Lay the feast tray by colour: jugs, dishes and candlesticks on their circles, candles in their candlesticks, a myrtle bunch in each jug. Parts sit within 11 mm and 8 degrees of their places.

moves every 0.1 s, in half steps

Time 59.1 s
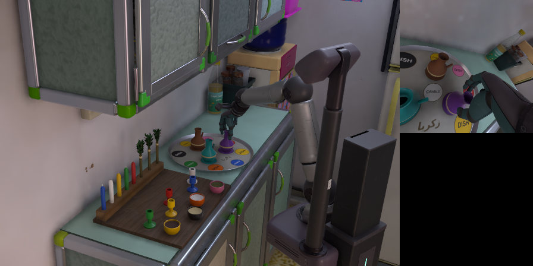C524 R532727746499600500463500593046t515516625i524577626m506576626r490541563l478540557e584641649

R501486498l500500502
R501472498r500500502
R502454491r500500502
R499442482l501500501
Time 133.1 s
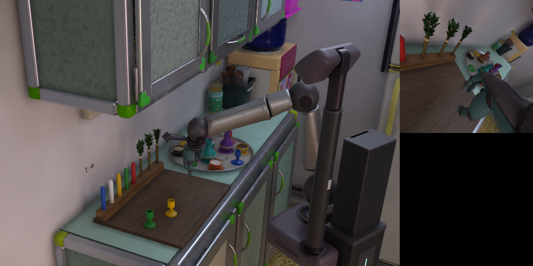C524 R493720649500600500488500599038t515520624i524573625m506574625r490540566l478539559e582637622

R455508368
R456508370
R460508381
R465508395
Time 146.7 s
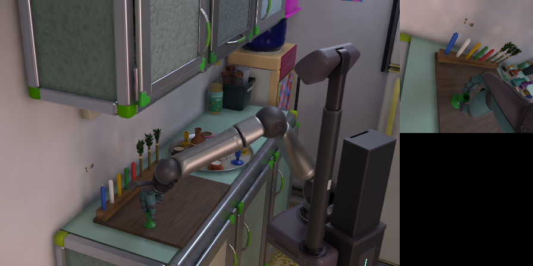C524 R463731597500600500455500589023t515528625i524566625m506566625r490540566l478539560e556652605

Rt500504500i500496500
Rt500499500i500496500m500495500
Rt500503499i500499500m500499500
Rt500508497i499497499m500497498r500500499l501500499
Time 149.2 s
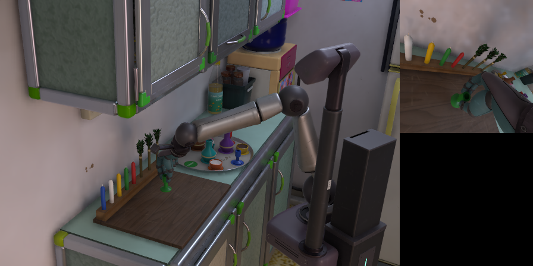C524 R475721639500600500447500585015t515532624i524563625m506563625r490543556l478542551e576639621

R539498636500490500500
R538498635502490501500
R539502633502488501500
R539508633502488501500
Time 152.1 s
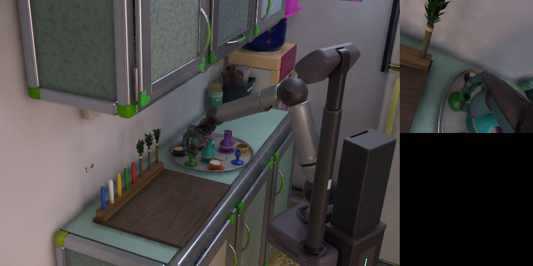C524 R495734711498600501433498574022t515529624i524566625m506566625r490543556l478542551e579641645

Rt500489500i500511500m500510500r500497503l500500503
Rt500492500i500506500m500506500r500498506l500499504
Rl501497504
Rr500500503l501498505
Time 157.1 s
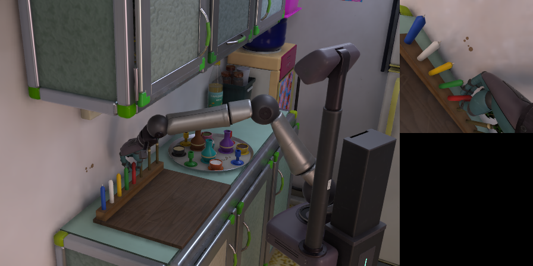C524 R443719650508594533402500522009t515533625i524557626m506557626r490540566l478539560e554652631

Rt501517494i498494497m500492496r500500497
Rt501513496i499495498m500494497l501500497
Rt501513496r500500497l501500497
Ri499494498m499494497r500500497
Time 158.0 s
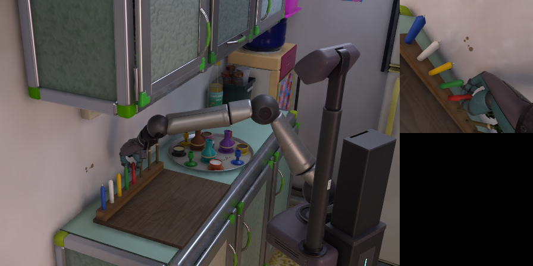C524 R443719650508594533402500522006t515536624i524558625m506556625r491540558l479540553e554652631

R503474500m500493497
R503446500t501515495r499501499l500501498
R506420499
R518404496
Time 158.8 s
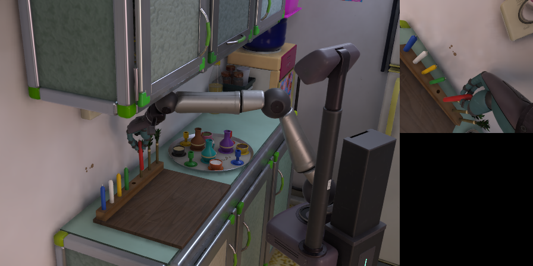C524 R452696651507594533403500523006t515536624i523558625m506556625r490543556l478542551e563646630

R585462557500504500500
R586480586
R583494602500504500500
R581504615500504500500
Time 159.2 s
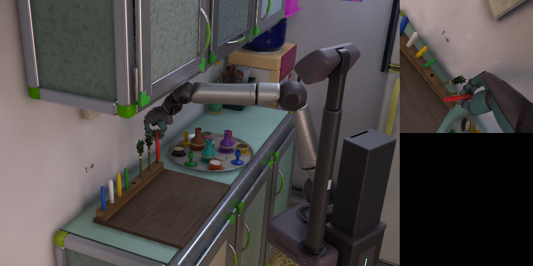C524 R466693665508594533403500524006t515536624i523558625m506556625r490543556l478542551e576640632

R578508618500506500500
R577510620500506500500
R576510621500506500500
R576510621500506500500
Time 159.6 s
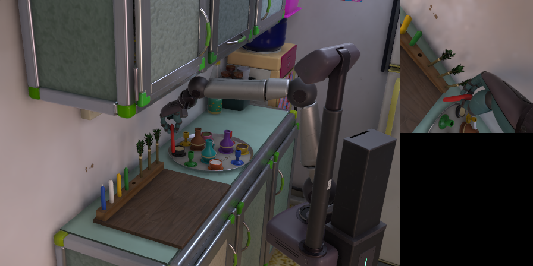C524 R478695685509594533404500528006t515536624i523558625m506556625r490543556l478542551e584638635

R576508621500506500500
R577508620500506500500
R577508620500506500500
R576508621
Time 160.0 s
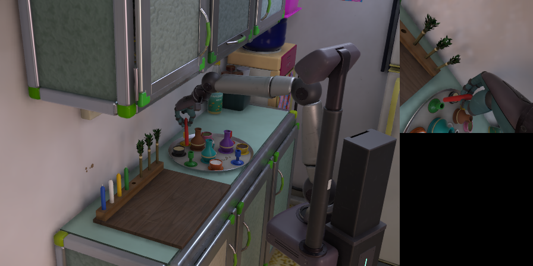C524 R491697705510594532405500531006t515536624i523558625m506556625r490543556l478542551e588637638

R576508621500506500500
R577508620500506500500
R580508619500506500500
R582510616502506501500
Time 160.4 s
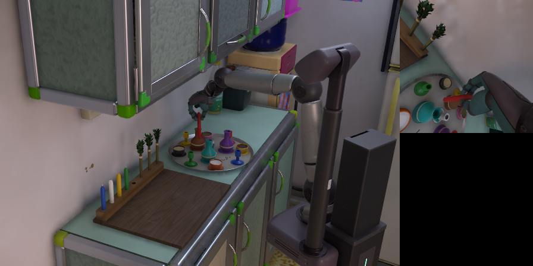C524 R503698725512594531406500534006t515536624i523558625m506556625r490543556l478542551e590638643

R586512614
R589512611502506501500
R591512612
R590512609500504500500
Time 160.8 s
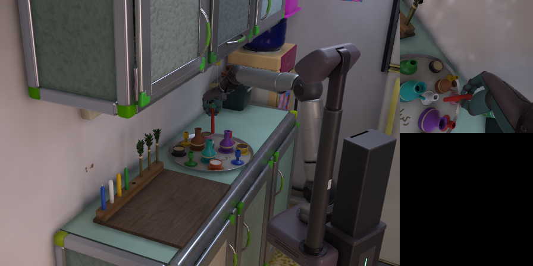C524 R518701744512594531407500536006t515536624i523558625m506556625r490543556l478542551e592640650

R589512608501504498500
R581512598
R574512587500504500500
R561510569
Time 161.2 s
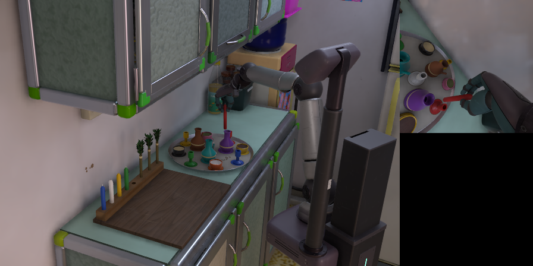C524 R531703760513594531408500538006t515536624i523558625m506556625r490543556l478542551e594643659

R545508552
R528506532
R517504518
hold
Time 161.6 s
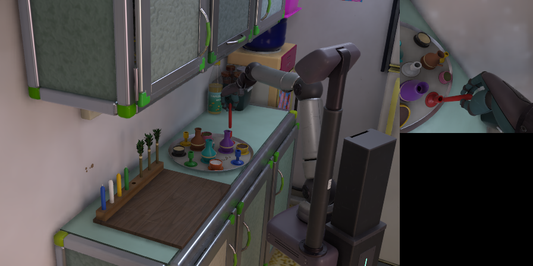C524 R536704766513594531408500539006t515536624i523558625m506556625r490543556l478542551e596645664

R504500501
hold
hold
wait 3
R503500500499500502500
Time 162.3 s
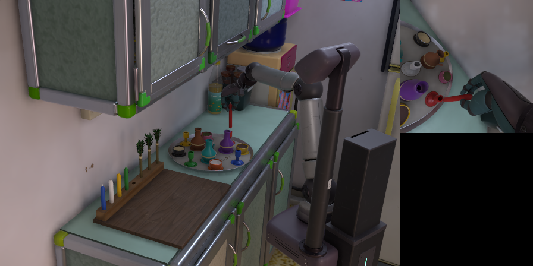C524 R536704766513594531408500539006t515536624i523558625m506556625r490543556l478542551e596645664

R505508496492500507500
R508514496489500511500
R507516498
R504514498
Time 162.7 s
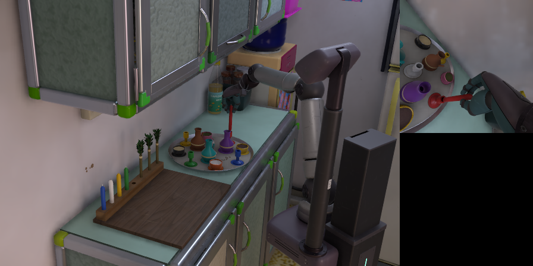C524 R537707766508596526408497539006t515536624i523558625m506556625r490543556l478542551e598646666

R501514498
R500514497
hold
hold
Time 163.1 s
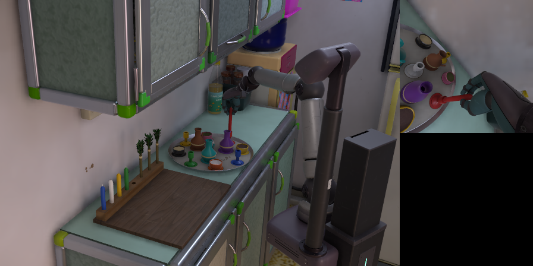C524 R537709766508596526408497539006t515536624i523558625m506556625r490543556l478542551e598646666

hold
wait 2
R501502498t503522492i498489496m500489495
R501510498t503526488i498486494m500487493
R501518498t503527488m499486493
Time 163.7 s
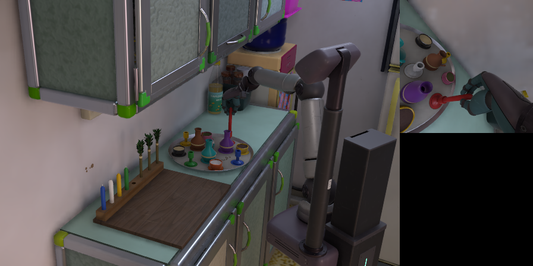C524 R537709766508596527408497539005t515537624i524557625m507556625r490543556l478542551e598646666

R503526500
R503532500
hold
hold
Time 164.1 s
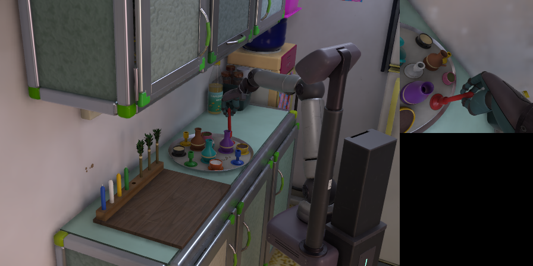C524 R536711766507596527408496539000t513541622i525559625m504552624r490543556l478542551e598646667

R506522499
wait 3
R506522502
R506528502
R506534502
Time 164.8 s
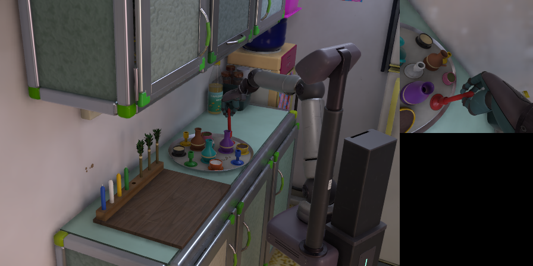C524 R536711766507596527408496539000t513542622i526560625m504552624r490543556l478542551e598646667

R507540500
R507540500
hold
R506524502
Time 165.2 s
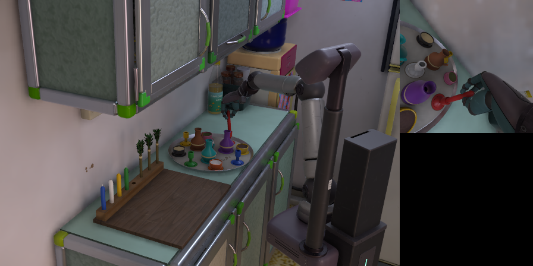C524 R536713766507596527408496539000t513543621i526560626m504552624r490543556l478542551e598646667

R506508502
R506500502t503512495i497490497m501494497
R506498502t500502499i499498499m500499499
R507498500t500498500i500502500m500502500
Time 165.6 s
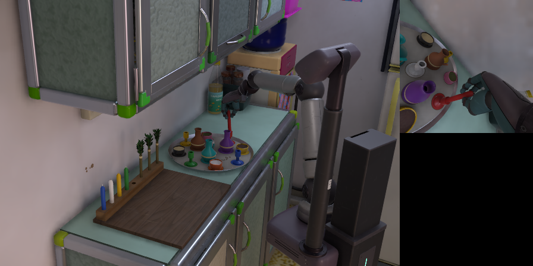C524 R537713766508596526408497539000t513542622i526561626m504552624r490543556l478542551e598647667

R506496499t500496500i500503500m499504500
Rt500491501i500507500m499510500r500499501l500499501
R503494500t501486502i499508499m500515501r500500503l500500503
Ri498508499m503516501r500499504l500499504
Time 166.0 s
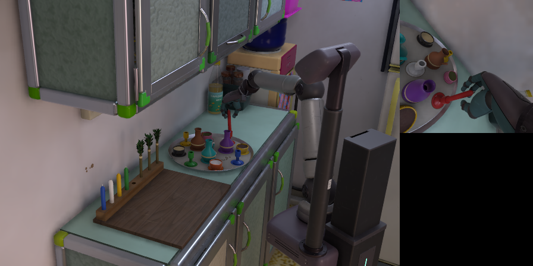C524 R537713766508596526408497539021t513531623i526569625m503565625r490543558l478542553e598646667

Rt502492502i498501500m503508501r500497505l501498506
Rm502501500r500498506
Ri499497500m501498500r500500504l501499502
Ri499498500r500501503l500500502
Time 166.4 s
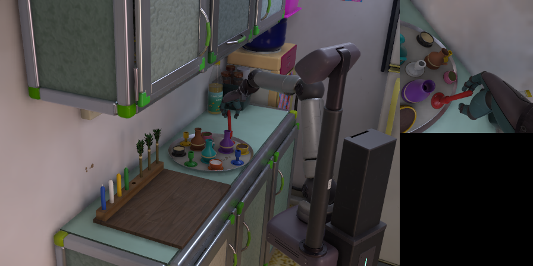C524 R537712766508596526408497539028t515526624i524569625m506569625r490541564l479540558e598646667

R501488498t500499500r500500502
R501476498
R498454493
R494440485
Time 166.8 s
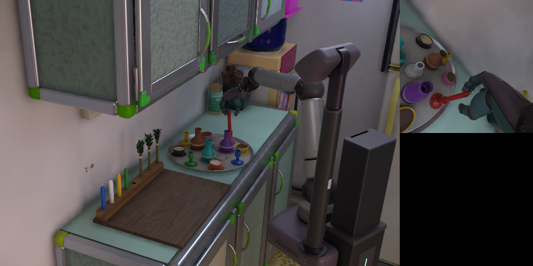C524 R537708766508596526408497539028t515525624i524569626m506569625r490541565l478540559e598646666

R481432465
R465436440497502500500l501499501
R450448414
R439462395496504502500
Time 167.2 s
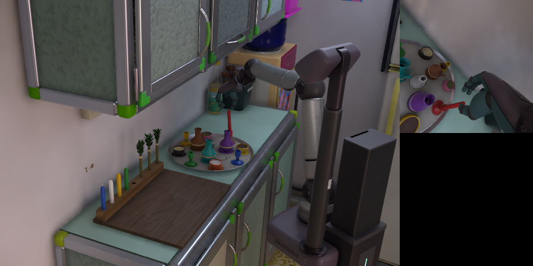C524 R531698756508596525408497540028t515525624i524568626m506569625r490541566l479539560e597643660

R433478383496506502500
R428488380495506504500
R430496378493506502500
R430500378493506502500
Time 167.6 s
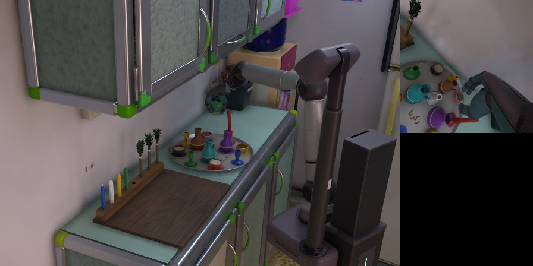C524 R518696736508597522410497543028t515525624i524568626m506569625r490541566l479539560e595638648

R428502380493506502500
R428504380493506502500
R427504381492506504500
R427504381492508504500
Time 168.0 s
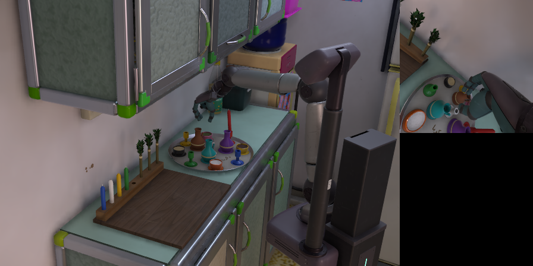C524 R507697718507598519411498546028t515525624i524568626m506569625r490541566l479539560e595636639

R427502381492508504500
R426500380492508504500
R427498381492506504500
R428498380492506504500
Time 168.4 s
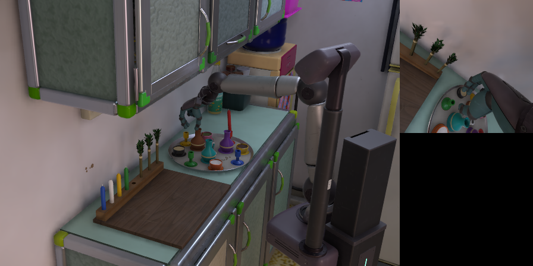C524 R493697696505599513413498550028t515525624i524568626m506569625r490541566l479539560e593636635

R431498379492508504500
R431496379495508504500
R432494378495508504500
R434494376494508505500
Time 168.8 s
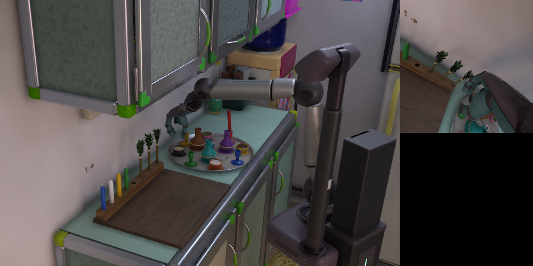C524 R480697675504599510416498554028t515525624i524568626m506569625r490541566l479539560e589636633

R434498376492508504500
R431500379492506504500
R424506386493506502500
R416510393493506502500
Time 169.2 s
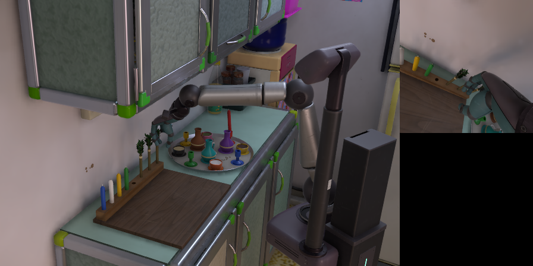C524 R470697658503600506418499557028t515525624i524568626m506569625r490541566l479539560e581638632

R407516401493506502500
R402522407495506504500
R397526414495506504500
R397528421495504504500
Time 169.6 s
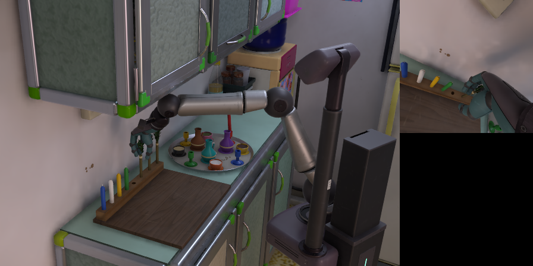C524 R450701640502600502420500560028t515525624i524568626m506569625r490541566l479539560e565645630

R404528431495504504500
R417528444
R437522457
R455516470
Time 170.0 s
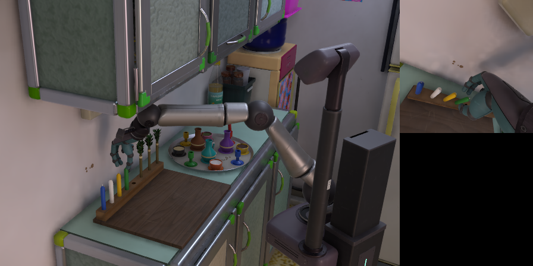C524 R436706630501600500421501561028t515525624i524568626m506569625r490541566l479539560e549655626

R473510482
R486506489
hold
hold
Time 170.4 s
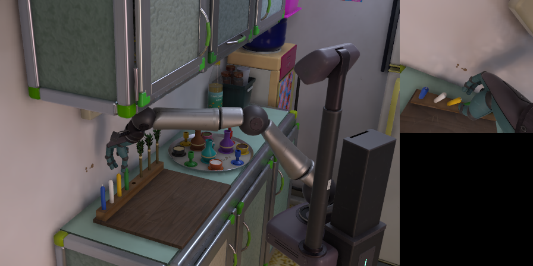C524 R433707629500600500421500561028t515525624i524568626m506569625r490541566l479539560e545659624

R503500500
hold
hold
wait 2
R504506501499502502500
